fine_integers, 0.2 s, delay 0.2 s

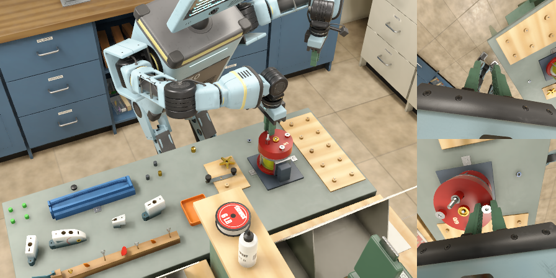R 464 17 135, 0 0 -100, -98 20 -1, 17. L 367 326 220, 0 0 -100, 47 -88 0, 23. Base. Camera 1381 -948 1424, -56 43 -71, 62 78 -2
46410,1747,13516,-19867,24327,-93,1668,36714,32639,22049,-30461,-7555,13,2283,0,0,0

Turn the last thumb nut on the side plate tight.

46486,1996,13410,-7145,30494,19,0,36760,32732,22028,-30463,-7569,21,2283,7,8,2
